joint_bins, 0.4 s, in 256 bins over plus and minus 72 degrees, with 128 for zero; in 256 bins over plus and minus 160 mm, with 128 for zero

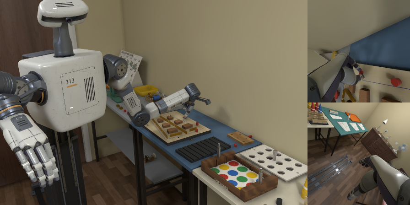R joints 35 80 -6 126 -103 89 -143, 445 -368 369, 0 0 -100, 100 0 0, 96, tips 15 -12 123, 21 106 124, 4 106 125, -13 107 122, -28 104 102. L joints -8 27 65 87 -21 -95 36, 95 742 44, -34 -15 -93, 37 -93 1, 2, tips 15 -35 125, 16 -59 126, 6 -44 67, -10 -41 59, -21 -40 54. Torso joints 727. Base. Camera 1075 -665 751, -62 71 -34, 76 65 -5

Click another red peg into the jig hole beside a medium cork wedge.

128 128 128 128 128 128 128 255 128 128 128 128 128 128 128 128 128 128 128 128 128 128 128 123 109 155 150 166 157 123 0 128 128 128 128 128 128 128 128 128 128 128 129 128 128 129 128 128 128 128
